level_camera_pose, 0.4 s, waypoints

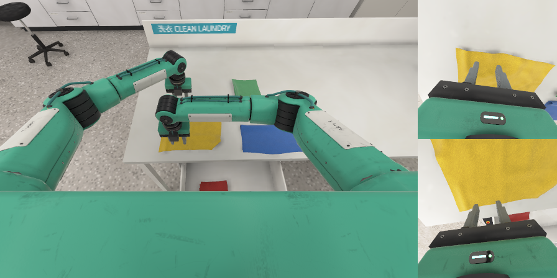R -127 641 354, 0 100 1, 100 0 2, 40. L -133 644 582, -1 100 0, 100 1 2, 40. Base. Head 0 60. Camera 1492, 0 87 49, 100 0 0
R468660338500600501600500502040 L467661396499600500600501502040 B500500500 E500500

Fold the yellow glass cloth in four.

R481663339500600500600500502040 L479663395 E500499
